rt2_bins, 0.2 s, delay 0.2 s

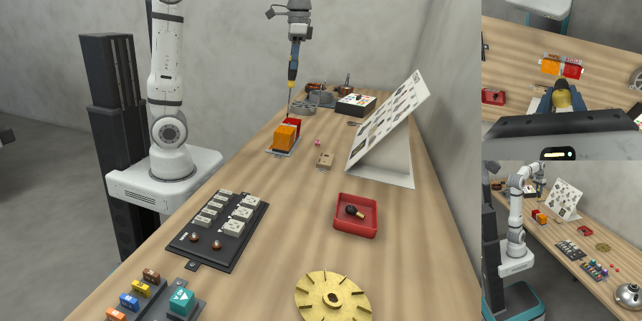R 386 239 282, 0 0 -100, -31 95 0, 31. Base. Camera 609 -700 423, -34 82 -46, 91 40 3

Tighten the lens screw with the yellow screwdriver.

0 130 129 123 128 128 128 255 128 128 128
